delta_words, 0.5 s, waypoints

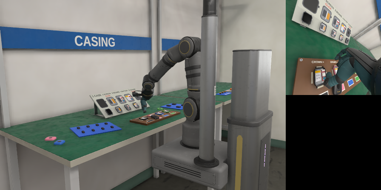R -2 314 1379, -3 100 4, -12 -4 99, 30, tips 13 10 91, 13 69 91, 6 37 63. Base. Camera 364, 0 15 99, 100 2 0

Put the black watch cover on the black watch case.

R right 22 up 3 away 17 tipaway 4 ccw 41 open 1t500500500i500501500m500500500
